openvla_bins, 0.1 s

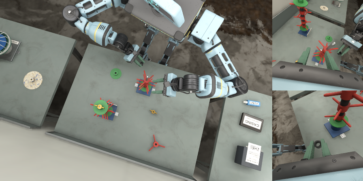R 34 -179 1125, 60 51 62, -53 83 -17, 22. L 100 -20 926, -72 6 69, 11 -97 20, 49. Camera 1960, 0 -20 -98

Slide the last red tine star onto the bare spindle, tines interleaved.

127 129 114 128 128 128 0 131 145 132 128 126 116 132
